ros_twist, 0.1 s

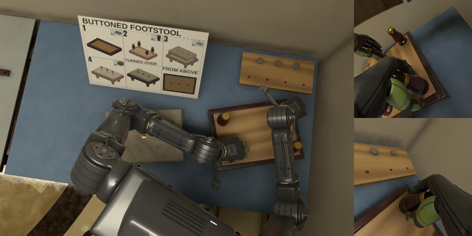R 546 -142 73, -1 0 -100, 91 -42 -1, 34, tips 14 23 124, 22 71 126, 4 73 125, -13 65 121, -28 68 109. L 295 -66 78, 0 2 -100, -67 75 1, 59, tips 16 -10 124, 21 -84 125, 4 -84 125, -12 -83 122, -27 -86 109. Base. Camera 129 47 1236, 15 10 -98, 55 -83 0

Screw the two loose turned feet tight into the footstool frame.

right_twist: {linear: {x: -0.004, y: -0.006, z: 0.001}, angular: {x: -0.03, y: -0.02, z: -0.53}}
right_gripper: {position: 0.018}
right_thumb: {thumb_x: 0.009, thumb_y: 0.032, thumb_z: -0.014}
right_index: {index_x: 0.000, index_y: 0.000, index_z: 0.000}
right_middle: {middle_x: 0.000, middle_y: -0.010, middle_z: -0.005}
right_ring: {ring_x: 0.000, ring_y: 0.000, ring_z: 0.000}
right_little: {little_x: 0.000, little_y: 0.000, little_z: 0.000}
left_twist: {linear: {x: 0.000, y: 0.000, z: 0.000}, angular: {x: 0.00, y: 0.00, z: 0.00}}
left_gripper: {position: 0.058}
left_thumb: {thumb_x: 0.000, thumb_y: 0.000, thumb_z: 0.000}
left_index: {index_x: 0.000, index_y: 0.000, index_z: 0.000}
left_middle: {middle_x: 0.000, middle_y: 0.000, middle_z: 0.000}
left_ring: {ring_x: 0.000, ring_y: 0.000, ring_z: 0.000}
left_little: {little_x: 0.000, little_y: 0.000, little_z: 0.000}
cmd_vel: {linear: {x: 0.000, y: 0.000}, angular: {z: 0.00}}
